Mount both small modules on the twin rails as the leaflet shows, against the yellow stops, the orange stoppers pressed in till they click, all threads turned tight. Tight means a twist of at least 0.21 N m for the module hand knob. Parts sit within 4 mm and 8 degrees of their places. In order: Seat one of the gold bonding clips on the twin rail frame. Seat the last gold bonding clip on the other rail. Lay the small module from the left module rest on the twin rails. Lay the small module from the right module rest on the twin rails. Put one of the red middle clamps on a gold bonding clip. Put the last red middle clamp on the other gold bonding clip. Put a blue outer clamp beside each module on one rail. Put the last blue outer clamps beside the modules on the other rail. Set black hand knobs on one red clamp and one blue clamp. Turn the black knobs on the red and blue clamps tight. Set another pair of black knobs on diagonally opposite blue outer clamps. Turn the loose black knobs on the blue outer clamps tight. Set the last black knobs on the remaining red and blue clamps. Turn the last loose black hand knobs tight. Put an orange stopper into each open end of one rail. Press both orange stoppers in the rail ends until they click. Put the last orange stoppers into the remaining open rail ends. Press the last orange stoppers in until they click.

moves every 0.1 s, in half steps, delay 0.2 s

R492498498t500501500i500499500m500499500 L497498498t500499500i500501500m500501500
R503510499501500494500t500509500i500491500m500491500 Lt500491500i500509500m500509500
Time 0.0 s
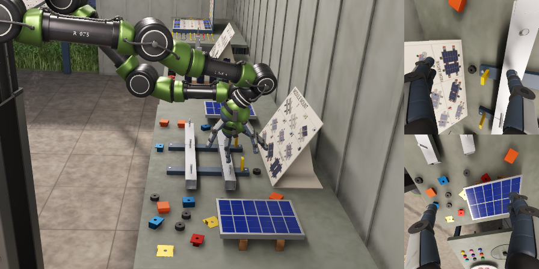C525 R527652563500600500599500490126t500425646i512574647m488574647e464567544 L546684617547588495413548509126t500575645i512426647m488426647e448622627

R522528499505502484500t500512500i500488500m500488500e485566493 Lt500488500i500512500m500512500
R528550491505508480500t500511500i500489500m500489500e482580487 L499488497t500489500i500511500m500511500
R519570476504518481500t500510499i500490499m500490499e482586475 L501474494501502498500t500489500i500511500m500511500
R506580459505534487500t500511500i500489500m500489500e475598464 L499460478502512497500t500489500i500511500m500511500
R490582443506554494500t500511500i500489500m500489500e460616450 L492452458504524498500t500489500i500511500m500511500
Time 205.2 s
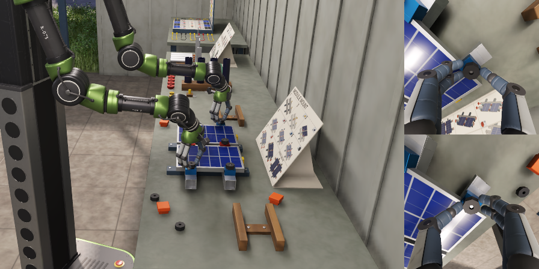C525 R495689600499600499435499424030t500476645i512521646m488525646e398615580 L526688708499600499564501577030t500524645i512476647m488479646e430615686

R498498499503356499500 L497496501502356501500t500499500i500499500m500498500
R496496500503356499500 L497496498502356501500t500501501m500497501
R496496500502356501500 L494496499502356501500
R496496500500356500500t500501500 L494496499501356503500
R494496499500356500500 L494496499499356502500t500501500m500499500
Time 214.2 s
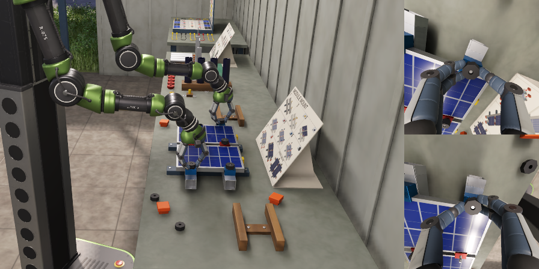C525 R496689600500600500405500469020t500481645i512518646m488520646e395615581 L527689707500600500594500533020t500519645i512481647m488483646e427616687

R497490501500490500500t500503499i500497499m500497499 L499490502501492498500t500497499i500503499m500503499
R497490501500468500500t500499500i500501500m500501500 L499490502501468498500t500501500i500499500m500499500
R497492501501442498500t500498500i500502500m500502500 L497492501501442498500t500502500i500498500m500498500
R496494500501410498500t500497500i500503500m500503500 L497492501500410500500t500503500i500497500m500497500
R496498500500388500500t500496500i500503500m500504500 L497496501500388500500t500504500i500495500m500495500
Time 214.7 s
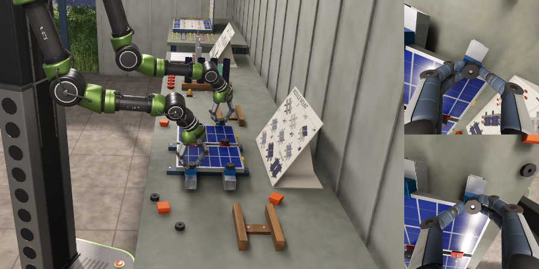C525 R496689600499600500408499460024t500480645i512520647m488522647e395615581 L527689708500600500591500542024t500521645i512480647m488481647e427616686

R497498501500370500500i500503500m500503500 L497498501500370500500t500505500
R500498500501360498500 L498498499503360499500t500505500
R500498500503356499500i500502500 L500496500503356499500t500502500m500498500
R497498501503354499500t500499500i500502500 L500496500503354499500
R496496500502354501500 L497496501500354500500
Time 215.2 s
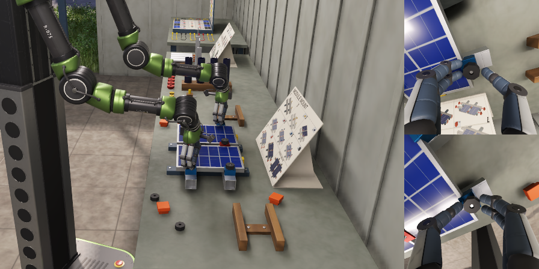C525 R495688600500600499471499404032t500475645i512523646m488525647e404613580 L526689708500600499527501596036t500528645i512474647m488475647e436614685

R494496499502354501500t500499500 L496496500500354500500
R496496500500356500500t500499500i500501500 L494496499499354502500
R494496499499356502500 L495496497499356502500
R494496499499354502500 L495496497499356502500
R495496497499354502500 L495496497499354502500
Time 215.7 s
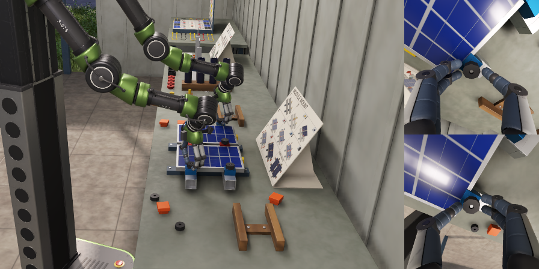C525 R495688600501600500569499428034t500474645i512525647m488525647e424603581 L526689708501600500429501571036t500527645i512474647m488475647e455605687

R495496497499354502500 L494496499499354502500
R495496497499354502500 L494494499499354502500
R495496497499354502500 L497494498497354501500
R494496499500354500500 L495496497497354501500
R495498497500356500500 L495496497498354499500
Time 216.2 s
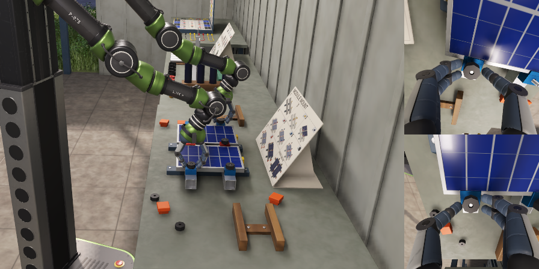C525 R495688600500600501593500535034t500474645i512525647m488525647e435593590 L527689707500600501407501463036t500527645i512474647m488475647e465596696

R495496497498356499500 L497496498500354500500
R498498496498354499500 L497496498500354500500
R497498498498356499500 L499496497498356499500
R499498497498374499500 L498496496498376499500
R498498496498402499500 L498496496498402499500
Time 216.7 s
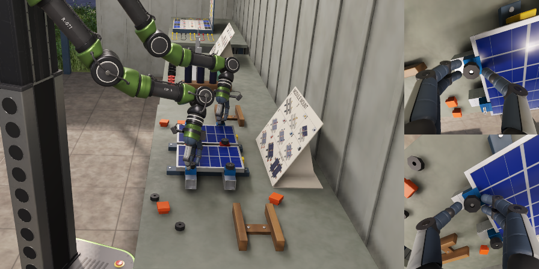C525 R495688600500600501515499599034t500474645i512525647m488525647e419604592 L527688707499600501488501401036t500527645i512474647m488475647e451606698

R498498496498438499500 L497498498498440499500
R498498499 L498498499499470497500
hold
hold
L498500499500500500500
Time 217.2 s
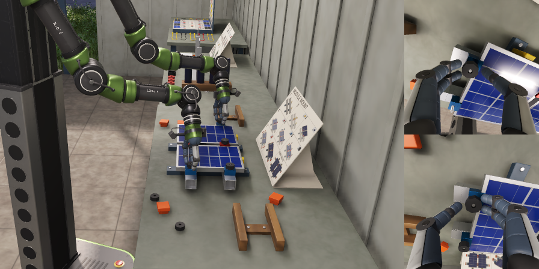C525 R495688599499600500470500595034t500474645i512525647m488525647e411609590 L527688707500600500532500405036t500527645i512474647m488475647e442610696

L496498500
hold
hold
R495502497 L497498498
hold
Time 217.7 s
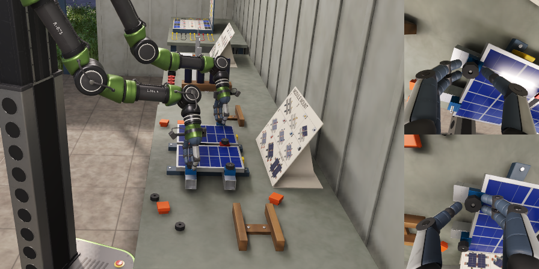C525 R495688599500600500469500595034t500474645i512525647m488525647e411609590 L527688707500600500533500406036t500527645i512474647m488475647e442610696

hold
hold
R497500501501502498500t500501500i500498500m500498500 L498498499500502500500t500499501i500503500m500502500
R497500501501504498500t500504500i500495500m500495500 L498498499500504500500t500491501i500506500m500505500
R497500501501510498500 L498498499500510500500t500490500
R498498499500518500500t500504500i500495500m500495500 L497498498501518498500t500494500i500506500m500505500
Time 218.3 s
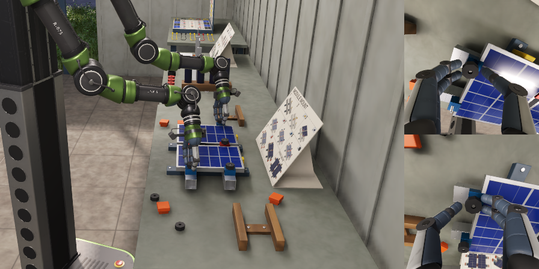C525 R495689599500600500470500595034t500474645i512525647m488525647e410609590 L527688707500600500532500405035t500527645i512474647m488475647e442610696

R497498498500538500500t500504500i500499500m500495500 L497498498501538498500t500498499i500502499m500501499
R497498498500562500500t500504501i500501500m500498500 L497498498500562500500t500486494i500511496m500511496
R497498498500594500500t500499500i500499499 L498498499502594501500t500474487i500520492m500520492
R497500498502618501500t500512495i500488496m500489496 L497498501502618501500t500472486i500521491m500521492
R496498500502634501500t500525487i500478492m500479491 L497496501500634500500t500475488i500519493
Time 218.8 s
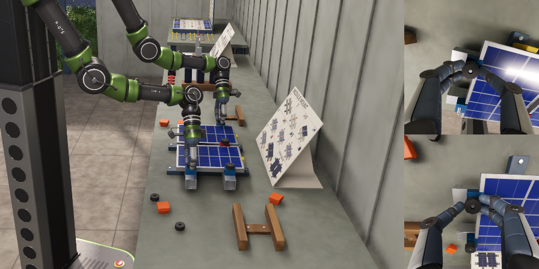C525 R495689599501600500495500600025t500479646i512522647m488521647e417606592 L526689707500600500507500400022t500519645i512480646m488479646e448607697

R497496498499640502500t500533481i500473489m500471487 L497496501499640502500t500472486i500521491m500523491
R496496500499642502500i500475489 L497494501499642502500t500469483i500524490m500525490
R498494499501644503500t500531483 L497494501499642502500t500468482i500525489m500526489
R498494499501644503500t500530484 L497494501500642500500
R498494499502644501500 L499494502502644501500
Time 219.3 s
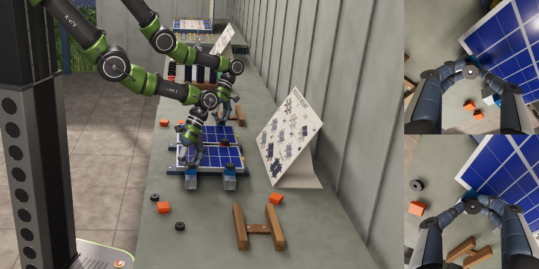C525 R495689600501600500573499568020t500481644i512518645m488520646e431596592 L526689707501600500428501430020t500518644i512482646m488480646e461599698

R498494499502644501500 L499494502502644501500
R498494499502642501500 L499494502502644501500
R498494499502642501500 L500494500503642499500
R500494500502644501500 L500494500503644499500
R501494498503644499500 L500494500503644499500
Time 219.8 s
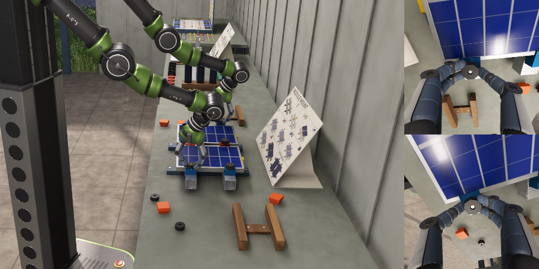C525 R495689600501600500596499471020t500481644i512518645m488519646e433595585 L526689708500600499403500526020t500518644i512482646m488480646e464598692

R501494498503640499500 L502494501503640499500
R499494497503618499500 L500494500503618499500
R499494497503592499500 L501494498503592499500
R499494497502556497500 L501494498501556498500
R498494499502528497500 L499494497501528498500
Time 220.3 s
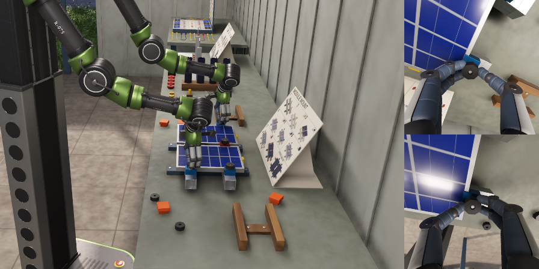C525 R495689600499600499528500404020t500481644i512518645m488519646e417607580 L526689708499600499470501595020t500518644i512482646m488480646e449608686

hold
hold
hold
R499494497501530498500
R499494497501560498500
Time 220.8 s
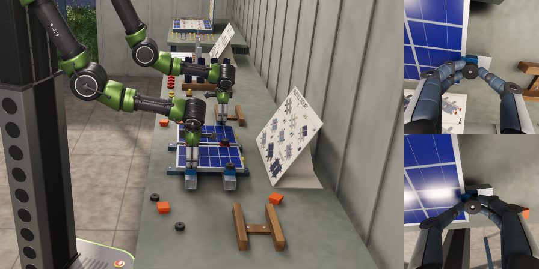C525 R495689600500600500503500400020t500481644i512518645m488519646e412609579 L526689708499600500494500600020t500518644i512482646m488480646e444610685

R499494497501582498500 L499494497
R499494497501584498500
R499494497501560498500
R497494498501534498500
R497494498
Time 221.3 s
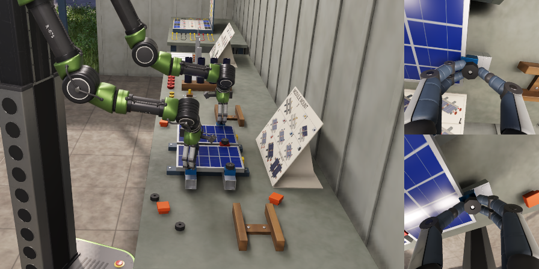C525 R495689600500600500461500408020t500481644i512517645m488520646e404613580 L526689708499600500493500600020t500518644i512482646m488480646e444610685

Ri500478490m500471486
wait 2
Rt500516494i500488496m500485495 Lt500483493i500513495m500514495
Rt500501500i500499500m500499500 Lt500501500i500501500m500501500
Rt500499500i500501500m500501500 Lt500501500i500499500m500499500
Rt500498500i500503500m500502500 Lt500502500i500497500m500497500
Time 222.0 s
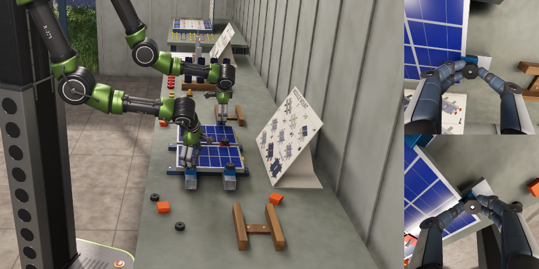C525 R495689600500600500453500412021t500481644i512517646m488520647e403613580 L526689708499600500494500600021t500519645i512481646m488480646e444610685

Rt500497499i500504499m500503499 Lt500502500i500496500m500496500
Rt500492500i500510500m500509500 Lt500505500i500494500m500494500
Rt500481500i500521500m500516500 Lt500506500m500496500
Rt500480501i500521501m500519500 Li500496500
hold
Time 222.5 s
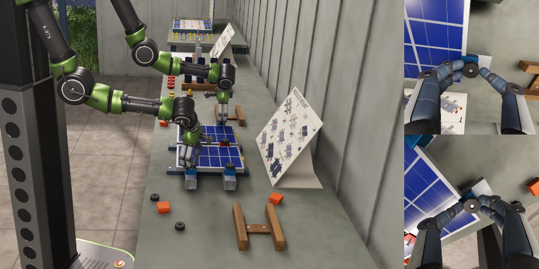C525 R495689600500600500453500412034t500474644i512524646m488526647e402613580 L527688708500600500494500600032t500525645i512476646m488475646e444610685

hold
Lm500499500
hold
hold
hold
R498486496 L498492499
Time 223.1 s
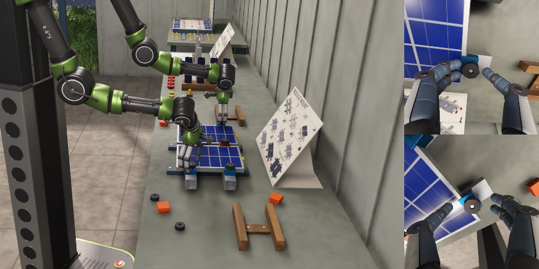C525 R495689600500600500453500412069t500456645i512543646m488543647e402613580 L527688708500600500494500600038t500528645i512473646m488473646e444610685

R496466491500502500500 L498484499
R493450465500510500500 L496472500
R489446426500522500500 L496460500
R484458386500532500500 L497450498
R482474359500540500500 L497444498
R480496343500544500500 L499448497
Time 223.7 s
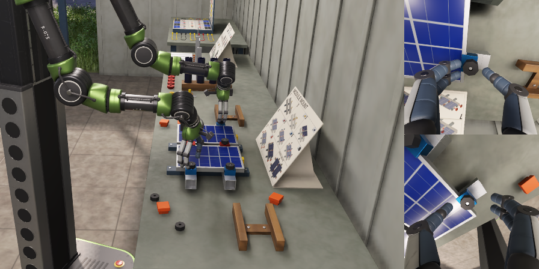C525 R495682595500600500448500414069t500456645i512543646m488543647e399614578 L527685708500600500494500600038t500528645i512473646m488473646e443611685

R480510339500546500500 L498456499
R479524341499546502500 L498470499
R480536343499546502500
R482550351497544501500
R482568363498540499500
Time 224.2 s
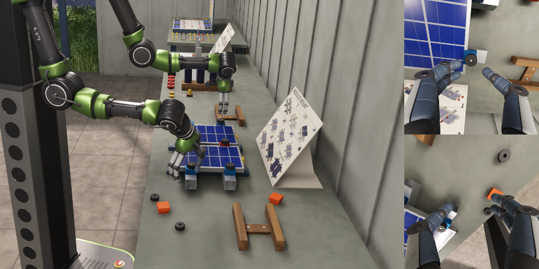C525 R491681564500600501424501435069t500456645i512543646m488543647e394616572 L527675708500600500494500600038t500528645i512473646m488473646e442611685

R486576391498532499500
R490576431498520499500
R494560466
R497536489497504501500
hold
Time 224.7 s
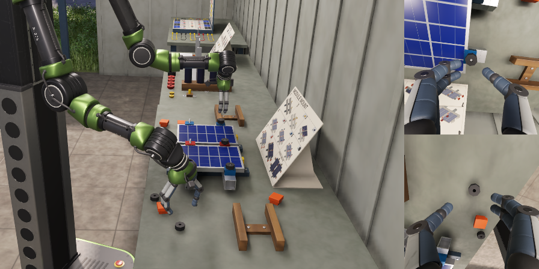C525 R489695537500600501410501457069t500456645i512543646m488543647e398614565 L527675708500600500494500600038t500528645i512473646m488473646e441611685

hold
hold
hold
hold
hold
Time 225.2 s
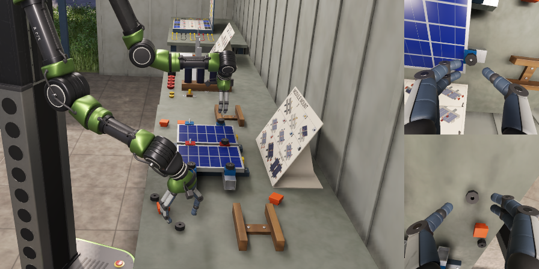C525 R489699536500600500409500459069t500456645i512543646m488543647e400613564 L526675708500600500494500600038t500528645i512473646m488473646e441611685

hold
hold
R499498502 L497500501
L497502501
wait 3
R499514502501494498500t500505500i500496500m500496500
